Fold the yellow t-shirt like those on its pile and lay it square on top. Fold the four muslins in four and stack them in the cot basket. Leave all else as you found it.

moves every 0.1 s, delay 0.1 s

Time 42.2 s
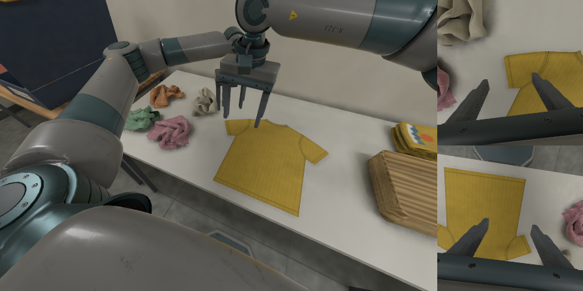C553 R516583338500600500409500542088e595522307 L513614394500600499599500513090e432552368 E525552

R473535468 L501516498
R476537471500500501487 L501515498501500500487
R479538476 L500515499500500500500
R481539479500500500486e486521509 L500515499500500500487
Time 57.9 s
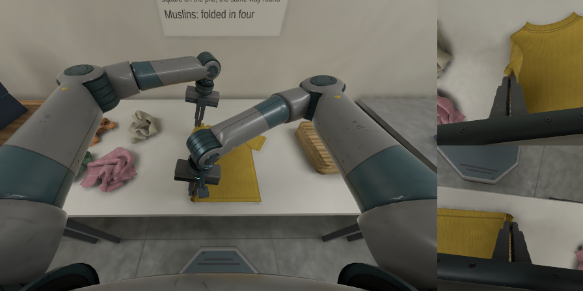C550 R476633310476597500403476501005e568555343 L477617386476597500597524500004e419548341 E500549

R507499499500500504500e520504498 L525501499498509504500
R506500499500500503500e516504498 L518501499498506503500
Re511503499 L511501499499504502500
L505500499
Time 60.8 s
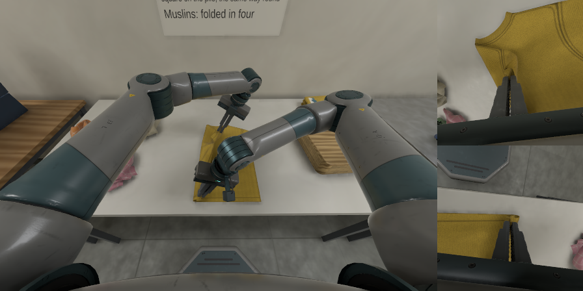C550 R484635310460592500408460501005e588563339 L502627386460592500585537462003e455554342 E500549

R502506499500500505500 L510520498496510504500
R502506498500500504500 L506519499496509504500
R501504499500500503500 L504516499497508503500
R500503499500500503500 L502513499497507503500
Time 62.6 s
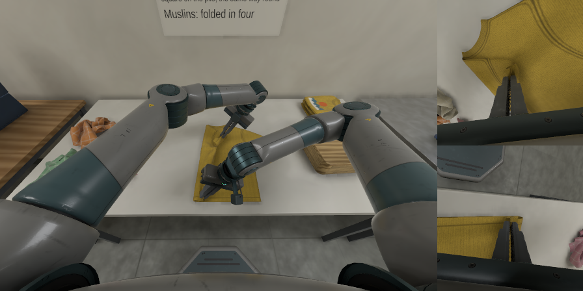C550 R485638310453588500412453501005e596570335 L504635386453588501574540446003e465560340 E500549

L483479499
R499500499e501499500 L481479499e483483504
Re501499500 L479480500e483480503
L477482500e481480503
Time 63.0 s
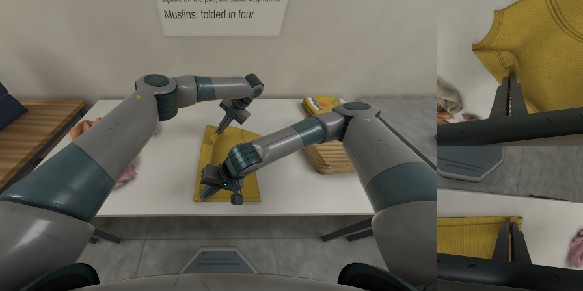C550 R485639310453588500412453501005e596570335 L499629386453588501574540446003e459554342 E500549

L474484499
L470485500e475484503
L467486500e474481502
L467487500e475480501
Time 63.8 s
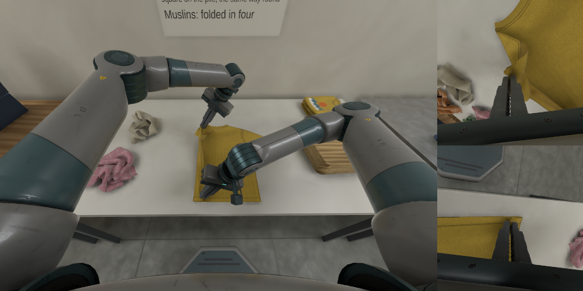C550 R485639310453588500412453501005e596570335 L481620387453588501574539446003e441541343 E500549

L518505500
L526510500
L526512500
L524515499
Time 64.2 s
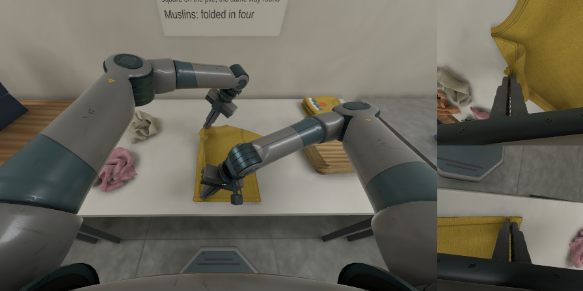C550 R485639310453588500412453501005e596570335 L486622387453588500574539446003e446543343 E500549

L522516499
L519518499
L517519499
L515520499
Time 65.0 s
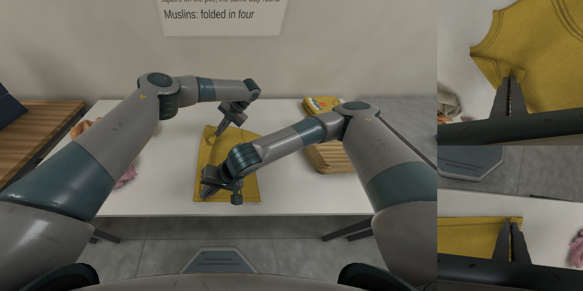C550 R485639310453588500412453501005e596570335 L498634387453588500574539446003e460553341 E500549

L504510499
L502507499
L500504499
L500502499
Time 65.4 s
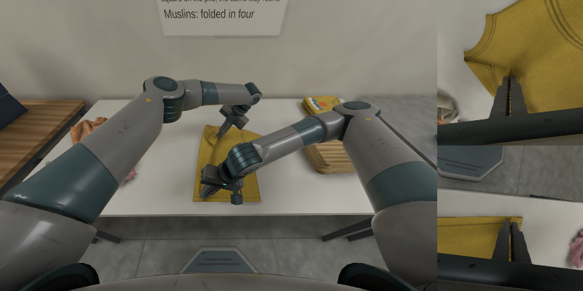C550 R485639310453588500412453501005e596570335 L500638387453588500574539446003e463555341 E500549

hold
hold
L499499498
hold
hold
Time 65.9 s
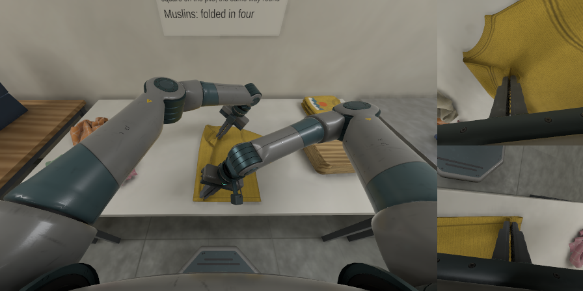C550 R485639310453588500412453501005e596570335 L500639388453588500574540446003e463556341 E500549

hold
hold
hold
L498499499
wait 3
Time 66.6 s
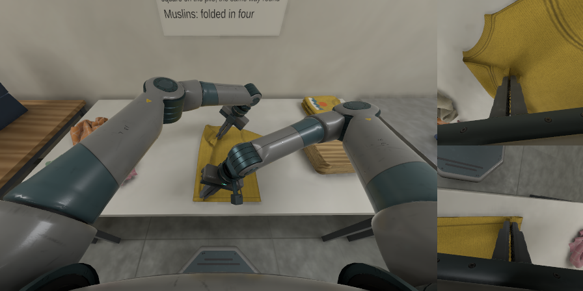C550 R485639310453588500412453501005e596570335 L499639387453588500574540446003e463556341 E500549

R500499499500500500503 L500499499500500500510
R501499499500500500509
R502499499 L502499499
R502499499500500500508 L503498499500500500508
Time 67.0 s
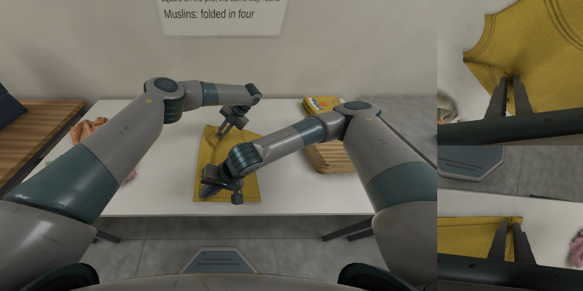C550 R485638310453588500412453501014e596570335 L500639387453588500574540446013e463556341 E500549

R503499499 L503498498
R503499499500500500504 L503498498500500500505
L502499499
R501499498 L502499499
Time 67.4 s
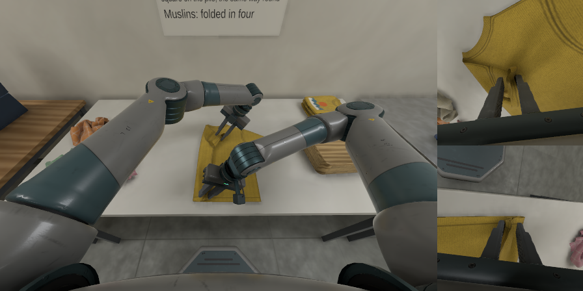C550 R486638310453588500412453501026e598570335 L501638387453588500574540446026e464556341 E500549

hold
R500499499
hold
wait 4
R498500499
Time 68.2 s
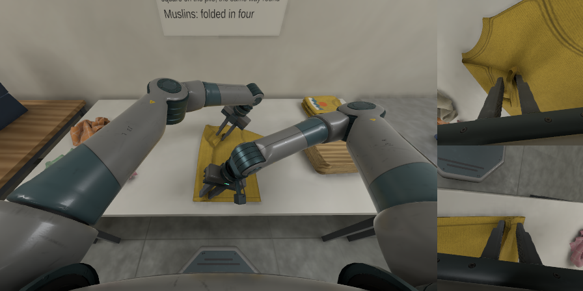C550 R487638310453588500412453501026e598569335 L501638387453588500574540446026e465556340 E500549

hold
hold
R499499499
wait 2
R500500499501500499500 L499499499500500498500
R500500499501500497500 L500500498500500496500
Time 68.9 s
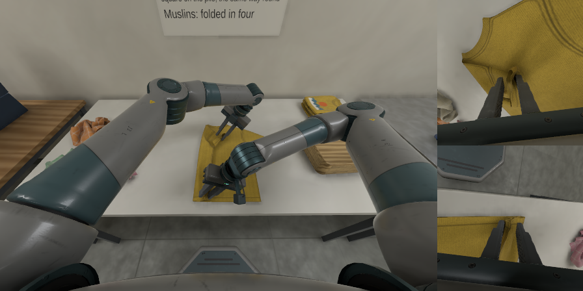C550 R486638310453588500412453501026e598570335 L501638387453588500574540446026e465556340 E500549

R501501499500500493500 L501501498500500492500
R502502499500500489500 L502502497500500489500
R503504499500500485500 L502503496500500484500
R504504499500500482500 L504503495500500481500
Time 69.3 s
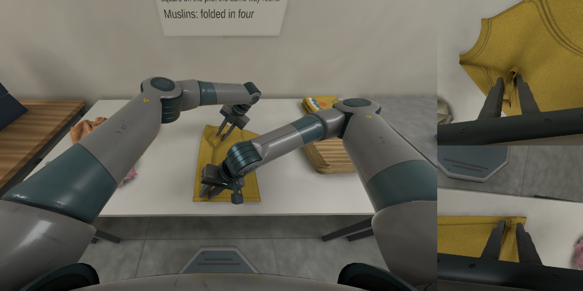C550 R487639310458591500409458501026e594567337 L502639387460591500577534446026e460556342 E500549

R507503499500500480500 L506502494500500480500e455500504
R509502499500500480500 L508501494500500481500
R511501498500500482500 L510500493500500485500
R512501499500500485500 L512500492499500488500
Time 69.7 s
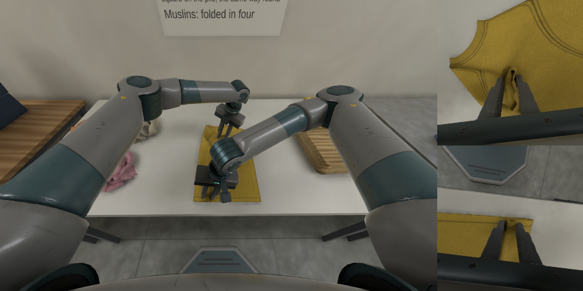C550 R489640310476597500403476501026e580560341 L504640386478598500582519445026e446556343 E500549

R513500499500500488500 L513500492499500490500
R513500500500500489500 L513499493500500491500
R513499499500500492500e491489501 L513499493500500492500
R513499498500500495500 L513498493500500493500
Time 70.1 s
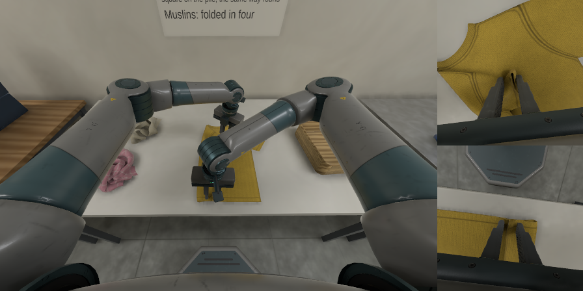C550 R494641310495600500400495501026e572556343 L508641383494600500584505445026e439558343 E500549

R513498499 L512499492
R514498499 L513499491
R513498499 L513499491500500499500
R512498499 L513498491
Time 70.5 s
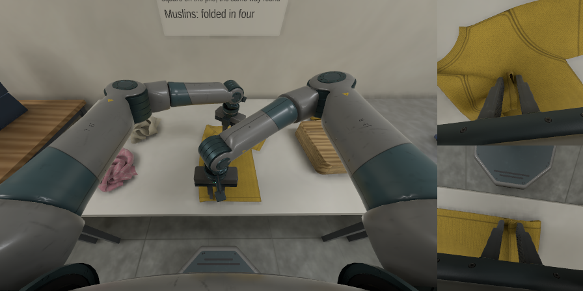C550 R498640310499600500400499501026e574553343 L513640381500600500584500446026e438558343 E500549

R510496499 L511498492
R509493499 L510497492
R508490499 L509495492
R507488499 L509492492e507494500
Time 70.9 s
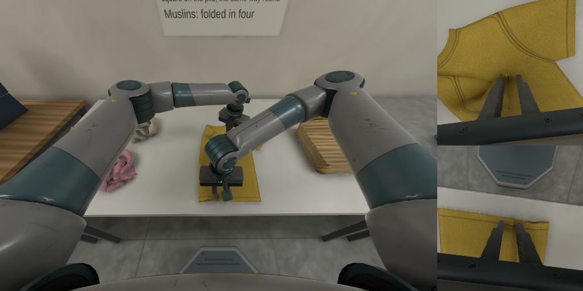C550 R502640310499600500400499501026e577552342 L516640379500600500584500446026e440559343 E500549

R506487499 L509489493
R506487499 L508487494
R506487499 L506486495
R506488499 L503486496
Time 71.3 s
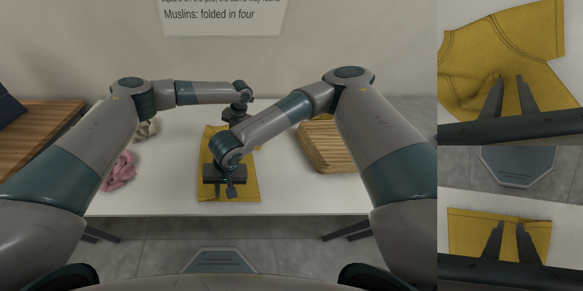C550 R504635310499600500400499501026e580549342 L520637377500600500584500446026e443556343 E500549

R506488499 L501486496
R505488499 L499487496
R505488499 L499486497
R505488499 L498486498
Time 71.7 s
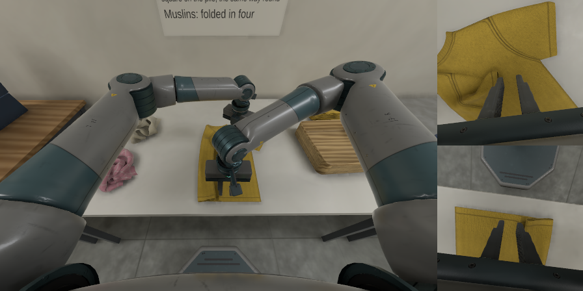C550 R507631310499600500400499501026e583546341 L521633375500600500584500445026e443554343 E500549

R505488499 L498486498
R505489499 L498487498
R504490499 L498487498
R503490499 L497488498
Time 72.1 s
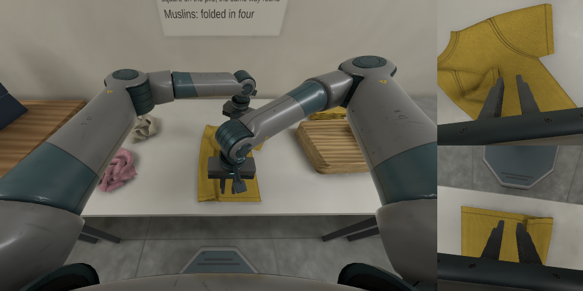C550 R508628310499600500400499501026e585543340 L520629375500600500584500446026e442551343 E500549

R503491499 L497489498
R502492499 L497491498
R502494499 L497492499
R501495499 L497494499
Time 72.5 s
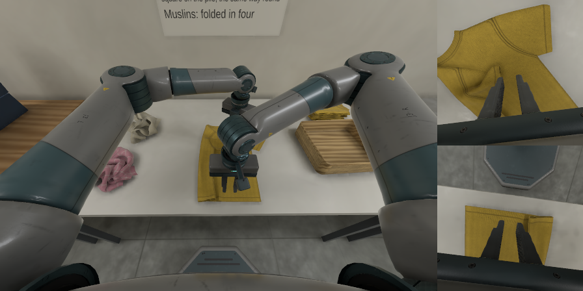C550 R510625310499600500400499501026e587541339 L520625375500600500584500446026e441550343 E500549

hold
R500498499 L498497499
hold
hold
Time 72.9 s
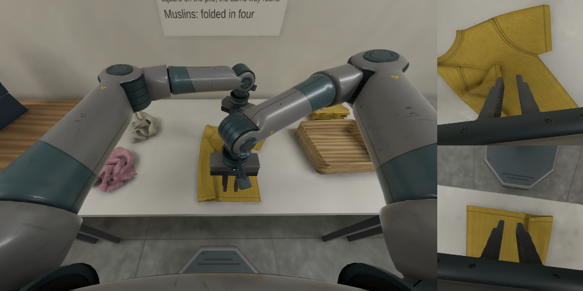C550 R510623310499600500400499501026e588540339 L519623375500600500584500446026e440549343 E500549

hold
R502499499 L497499499
R504498499 L494498498500499500500
R509498500500501500500 L487497497500498500500
R514497500500503500500e516496494 L481496496500496500500e484496498
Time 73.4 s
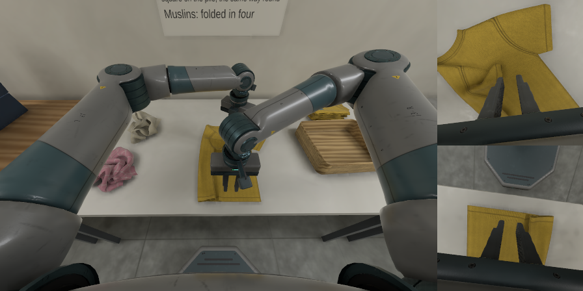C550 R510623310499600500400499501026e588540339 L519623375500600500584500446026e439549343 E500549

R520497502500504500500 L473495495500495500500
R525496503500505500500 L468495493500494500500
R531496506500506500500 L462494490500493500500
R535495508500507499500 L459493487500492500500
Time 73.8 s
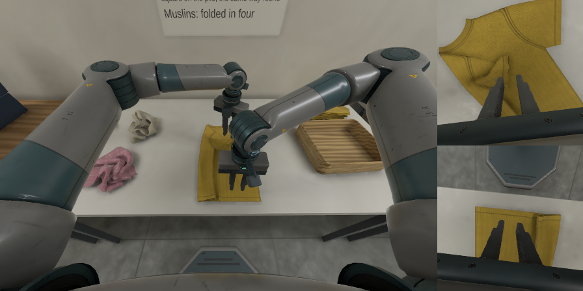C550 R517622311499600500400499505026e596538336 L510622373500600500587500450026e431547343 E500549

R538495511500508499500 L458493483500491500500
R538495512500508499503e546497476 L462494480500490500500e462494493
R538496514500508500500e547498473 L470495477499490500500
R537496516500508500500 L480497475499489500500
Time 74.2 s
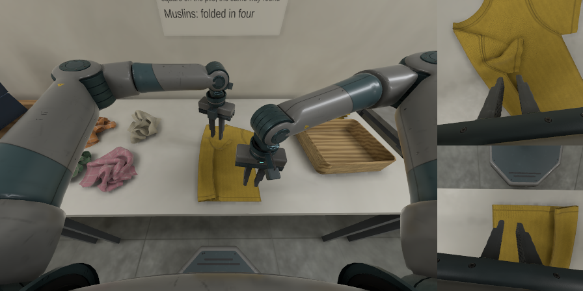C550 R530621314499600500401499514027e611538329 L497620369500600501591500459026e416545341 E500549

R535497518500509500500 L490498471499489500500
R533497520500509499500 L496499467499489501503
R529497521501509499500 L500499460499490501500
R527497521501508499500 L502499454500490500500
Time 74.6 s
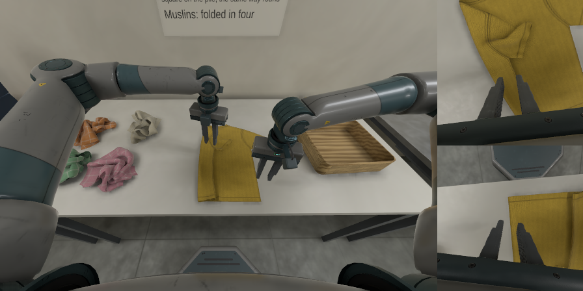C550 R542620321499600499403499524029e626538320 L492620359500600500596500472029e409544339 E500549

R524498523501508499500 L504499449500490500500
R523499525500508499500 L505499446500490500500e503497501
R522499529500509500500 L506499447499490500500e507497502
R522500532500509500500 L506499449499489500500e509496502
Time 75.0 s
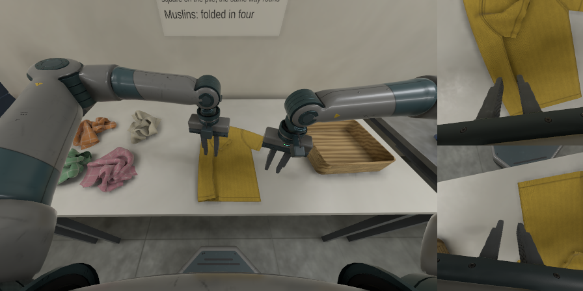C550 R551620329500600500406500533029e633539314 L493620343500600501599500484029e408544339 E500549

R521500535501509500500e507500492 L507500455499489500500
R520499538501508499500e504500496 L508499460499490500500
R517498540501509499500e499499501 L513499467
R514499540500509499500e496503505 L518501471499497500500
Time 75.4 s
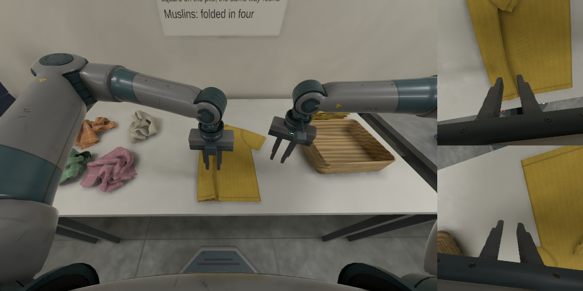C550 R558620341499600500410499543029e637539310 L495619327500600501600500496029e412541340 E500549

R510499540501508500500e492502508 L528502475
R506499539501508500500 L536503476
R500501540 L543505478
R495503541 L548506479
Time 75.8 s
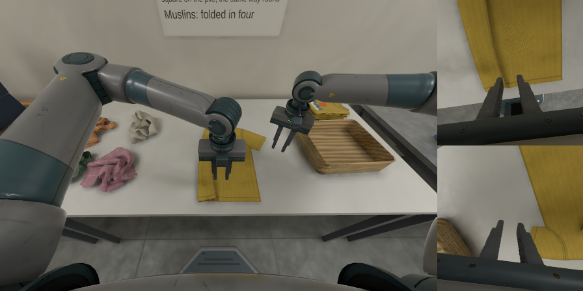C550 R563620355499600499414500552029e635540312 L504620318499600500600501499029e424542342 E500549

R489507543 L550508482500500499500
R485510543 L549509484
R483514539 L545510487
R484515533e472508522 L539511490
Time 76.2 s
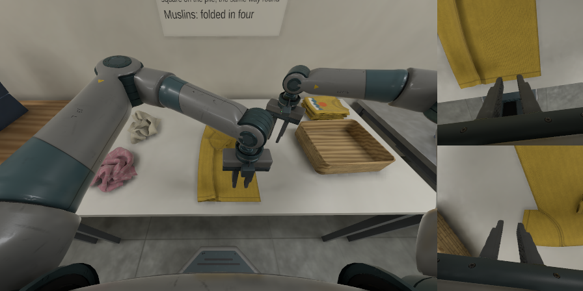C550 R560623369499600499416500554029e627542319 L521623312499600500600501499029e443544343 E500549

R487516523 L531511493
R491515514 L524512496
R495516507 L516515498
R498516502 L511518499
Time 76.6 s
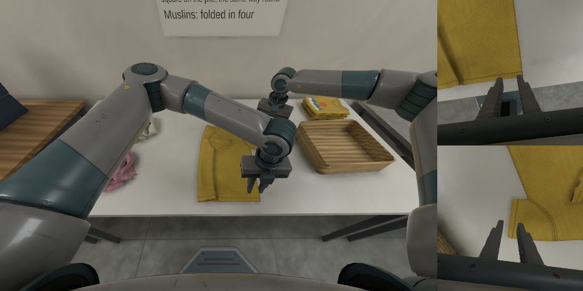C550 R555628379499600499416500554029e619544325 L533627309499600500600501499029e456548342 E500549

R499516500 L507518499
R499514499 L506515499
R499510499 L503511499
R499506498 L502507499
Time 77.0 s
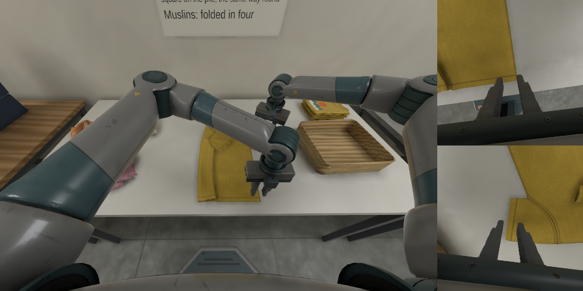C550 R555633380499600500416500554029e618548326 L536633309500600500600500499029e459552342 E500549

R499502499 L500503499
hold
hold
R499499499
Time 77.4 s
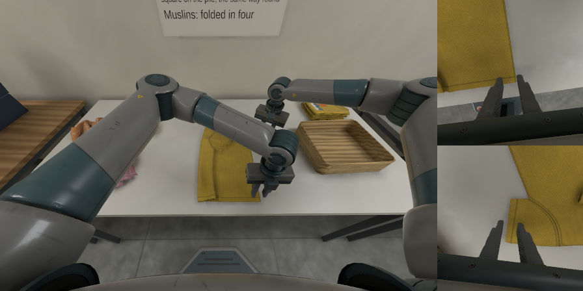C550 R555636380499600500416500554029e618549326 L537636309500600500600500499029e460554342 E500549

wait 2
R499501499 L500501499
R498504499 L500504499
R498508499 L500508499
R497510499 L499511499
R497512499 L499513500
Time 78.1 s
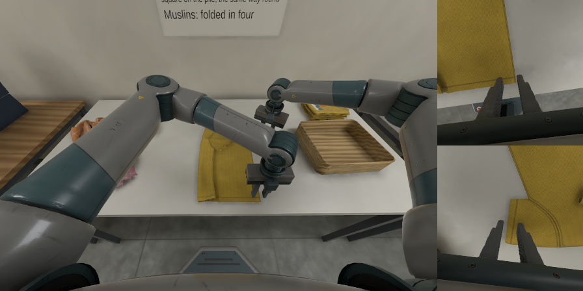C550 R555637380499600500416499554029e618550326 L537636309500600500600500499029e460555342 E500549

R497512499 L499513500
R497511499 L500511500
R498508499 L500509499
R498505499 L499506499
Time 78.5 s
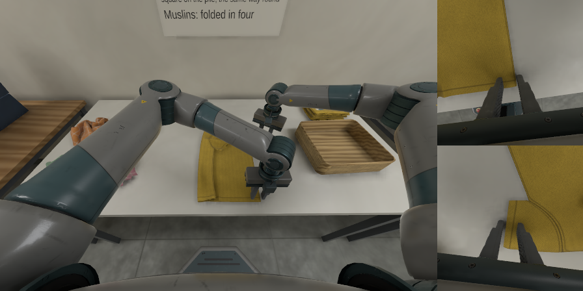C550 R554642380499600500416500554029e617552327 L537642310500600500600500499029e460558341 E500549

R499503499 L499504499
hold
R499503499500500500496 L499501499500500500496
R498502500 L498501499
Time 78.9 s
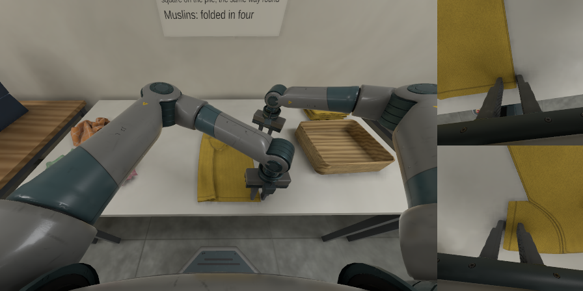C550 R554643380499600500416499554029e617553327 L537643310500600500600500499029e461559341 E500549

R498502500499500499494 L497501499500500500493
R497502500
R497502500500500499496 L496501500500500500496
R497502500500500500500 L496501500
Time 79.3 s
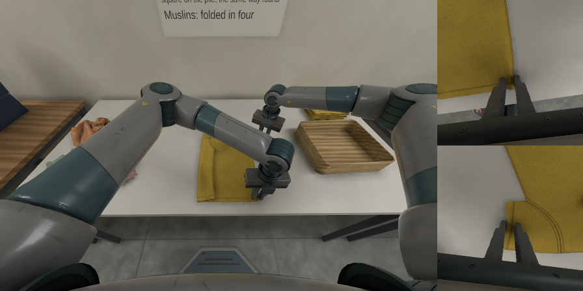C550 R553643380499600500416500554018e616553328 L537643310500600500600500499018e460559342 E500549

R497502500500500500495 L496501500500500500495
R497503500 L496501499
R497502500500500500497 L496501499500500500497
R496502500 L495501499
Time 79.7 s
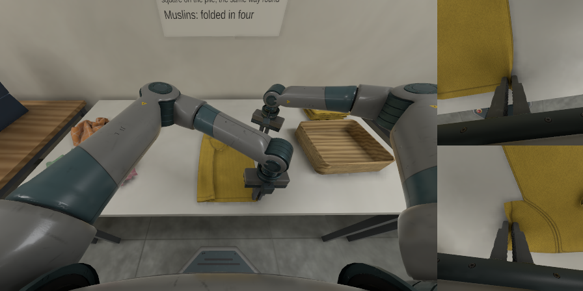C550 R553643381499600500416499554008e616553328 L536643310500600500600500499009e460559342 E500549

R496503500500500500503 L495501500500500500503
hold
L497501500500500500497
hold
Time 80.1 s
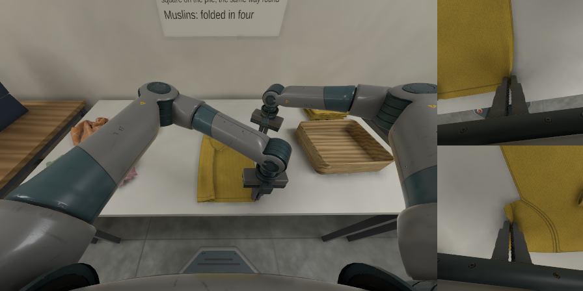C550 R552643381499600500416499554005e615553328 L535643310500600500600500499006e459559342 E500549

R499502499499500500495
hold
hold
R499503499500500499500
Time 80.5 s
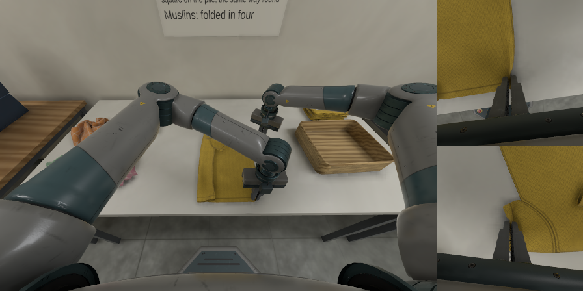C550 R552643382499600500416499554004e615553328 L535643310500600500600500499004e459559342 E500549

hold
hold
hold
hold
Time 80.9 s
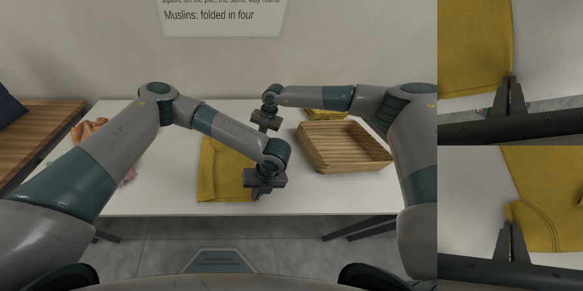C550 R552643382500600500416500554004e615553329 L535643310500600500600500499004e459559342 E500549

R499500499 L498499499
R499498499500499500500 L498497499500500499500
R499494499500497499500 L498495500
R499491499500496498500 L499494500500500498500
R498486498500495497500 L499492499500500497500
R497484498500494497500 L498491498e491495502
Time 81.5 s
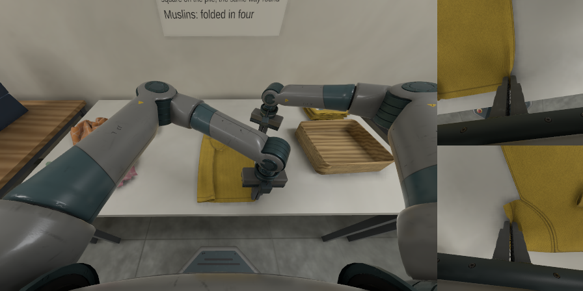C550 R551642381500600500414500552003e614552328 L535642310501600500600499499004e457559342 E500549

R494480499500492496500 L497490499500499496500e489493502
R492478499499490496500e486484507 L496489499500500496500e487492502
R489476500499489495500e482484509 L494488499500500495500e483495502
R486475500499488495500 L492487499500500495500
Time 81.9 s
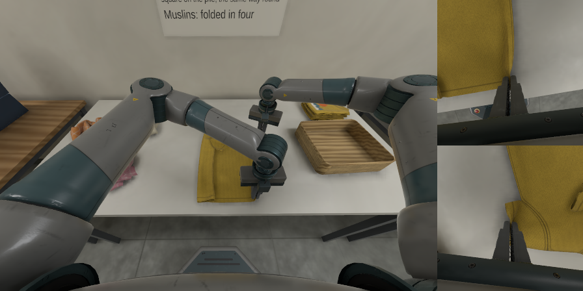C550 R550636381504600500410504544003e612548330 L534639310505600500600495499004e454556342 E500549

R483476500499488494500 L491488499500500495500
R480477500499488494500 L490488499500500495500
R478479500498488494500 L489489499500500495500
R476480501498488494500 L488490499500500494500
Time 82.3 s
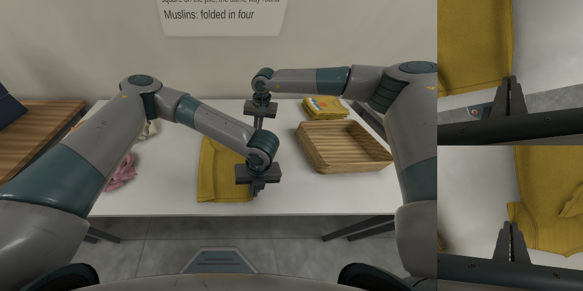C550 R545628381510599500405510531003e605543333 L532635310511599500599489499004e448555343 E500549

R473482501498488495500 L487491499500500494500
R472484501498488495500 L486492499500500494500
R471487500498488495500 L485493499500500495500
R470489500498488495500 L485494499500500495500
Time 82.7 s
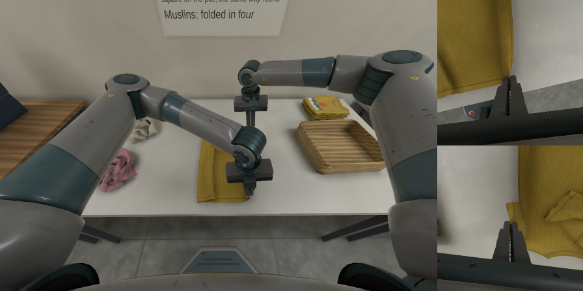C550 R537622382517599499403517517003e595539337 L528632310518598500598482499004e439555343 E500549

R469492500498488494500 L485495499500500495500
R468494501498488494500 L484496499500500495500
R468497501498488494500 L484498499500500495500
R468499501497488495500 L484499499500500495500
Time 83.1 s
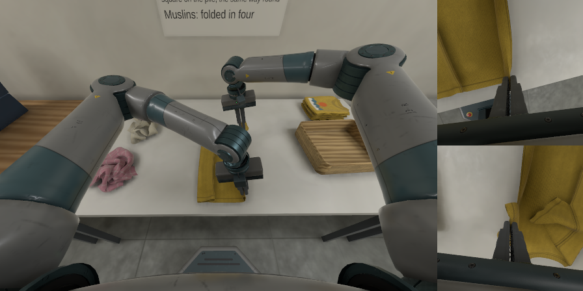C550 R528619382522597499403522504003e583537340 L523630310523597500597477499004e430555343 E500549

R469502501497488495500 L485501499499500494500
R470504501497488495500 L485502499500500494500
R471507501497488495500 L486503499500500494500
R473508501497488495500 L486504499500500495500
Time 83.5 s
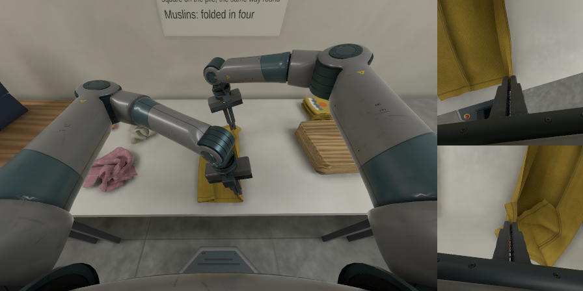C550 R517619383529596499405528490003e569538342 L518630310529596500596471499004e420558341 E500549

R475511500497488495500 L488505499500500495500
R477513500497489495500 L488506499500500495500
R479515500496489495500 L490507499500500495500
R481516500496489495500 L491507499500500495500
